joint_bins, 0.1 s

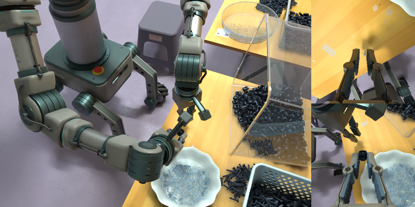R joints 47 31 -7 80 81 -100 115, 564 -260 131, -3 75 -66, 97 -14 -20, 14. L joints 81 -9 -85 60 57 -82 35, 534 -143 43, 4 -2 -100, -56 -83 -1, 14. Torso joints 107. Camera 736 -632 841, -32 50 -81, 86 50 -3

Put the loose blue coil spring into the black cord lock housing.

128 128 128 128 128 128 128 0 127 126 127 124 128 130 125 36 128
